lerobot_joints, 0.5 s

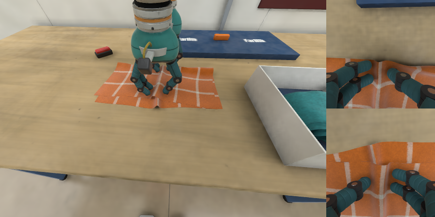R joints 81 22 -79 87 73 -80 -6, 419 41 17, 5 0 -100, 4 100 1, 30, tips 0 -23 145, 12 25 146, -12 22 147. L joints 81 22 -72 59 -101 83 -40, 528 33 17, -5 0 -100, -4 -100 0, 21, tips 0 19 146, 12 -21 146, -12 -18 147. Torso joints 483. Base. Head 5 52. Camera 183 6 232, 62 5 -78, 8 -100 0
{"right_j1.pos": 81.3, "right_j2.pos": 21.5, "right_j3.pos": -79.5, "right_j4.pos": 86.7, "right_j5.pos": 72.8, "right_j6.pos": -80.5, "right_j7.pos": -5.6, "right_grip.pos": 24, "right_thumb_x.pos": 0.0, "right_thumb_y.pos": -23.4, "right_thumb_z.pos": 145.3, "right_index_x.pos": 11.5, "right_index_y.pos": 25.1, "right_index_z.pos": 146.1, "right_middle_x.pos": -11.5, "right_middle_y.pos": 21.8, "right_middle_z.pos": 146.7, "left_j1.pos": 80.5, "left_j2.pos": 21.5, "left_j3.pos": -72.2, "left_j4.pos": 58.5, "left_j5.pos": -100.6, "left_j6.pos": 82.8, "left_j7.pos": -40.1, "left_grip.pos": 17, "left_thumb_x.pos": 0.0, "left_thumb_y.pos": 18.5, "left_thumb_z.pos": 145.6, "left_index_x.pos": 11.5, "left_index_y.pos": -21.3, "left_index_z.pos": 145.9, "left_middle_x.pos": -11.5, "left_middle_y.pos": -18.0, "left_middle_z.pos": 146.6, "t1.pos": 483.1, "forward.pos": 0.0, "left.pos": 0.0, "turn_left.pos": 0.0, "pan.pos": 4.6, "tilt.pos": 51.7}

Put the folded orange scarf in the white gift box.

{"right_j1.pos": 81.4, "right_j2.pos": 21.5, "right_j3.pos": -79.6, "right_j4.pos": 86.7, "right_j5.pos": 72.7, "right_j6.pos": -80.5, "right_j7.pos": -5.6, "right_grip.pos": 10, "right_thumb_x.pos": 0.0, "right_thumb_y.pos": -14.0, "right_thumb_z.pos": 145.3, "right_index_x.pos": 11.5, "right_index_y.pos": 17.7, "right_index_z.pos": 146.3, "right_middle_x.pos": -11.5, "right_middle_y.pos": 12.4, "right_middle_z.pos": 146.7, "left_j1.pos": 80.5, "left_j2.pos": 21.5, "left_j3.pos": -72.1, "left_j4.pos": 58.4, "left_j5.pos": -100.4, "left_j6.pos": 82.7, "left_j7.pos": -40.2, "left_grip.pos": 3, "left_thumb_x.pos": 0.0, "left_thumb_y.pos": 9.0, "left_thumb_z.pos": 145.6, "left_index_x.pos": 11.5, "left_index_y.pos": -14.0, "left_index_z.pos": 146.3, "left_middle_x.pos": -11.5, "left_middle_y.pos": -8.8, "left_middle_z.pos": 146.7, "t1.pos": 482.7, "forward.pos": 0.0, "left.pos": 0.0, "turn_left.pos": 0.0, "pan.pos": 4.6, "tilt.pos": 51.7}
